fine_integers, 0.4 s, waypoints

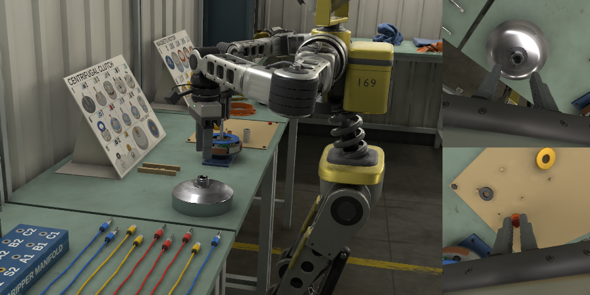R 379 -207 73, 0 0 -100, -34 -94 0, 12. L 283 340 136, 0 0 -100, 54 -84 0, 46. Base. Camera -89 1574 560, 25 -92 -31, -96 -27 3
37949,-20716,7251,30942,-5403,55,1225,28310,33980,13628,-30126,-8849,-88,4593,0,0,0

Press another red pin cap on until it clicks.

34962,-9681,9047,30967,-5404,33,0,28313,33992,13609,-30131,-8849,-89,4593,-4,-3,-4
